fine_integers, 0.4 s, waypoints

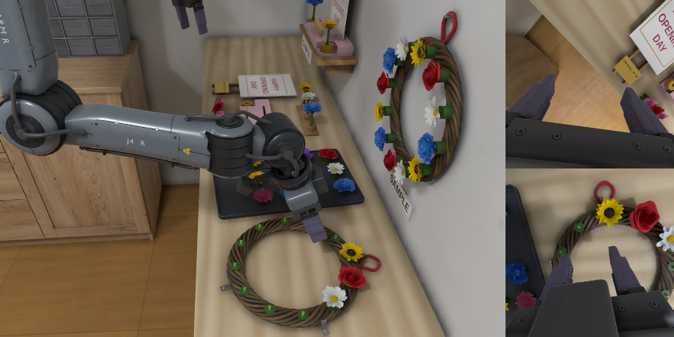R 403 -431 86, 35 -11 -93, -30 -95 0, 54. L 445 404 176, 14 -7 -99, 27 -96 11, 94. Base. Camera 74 -872 644, 33 71 -62, 91 -41 0
40261,-43118,8571,29943,-4571,5719,5394,44480,40445,17604,30130,4333,1902,9400,0,0,0

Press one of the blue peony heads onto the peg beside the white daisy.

43398,-28344,6922,30008,-4366,5898,5394,44493,40455,17585,30131,4330,1903,9400,-4,-9,0
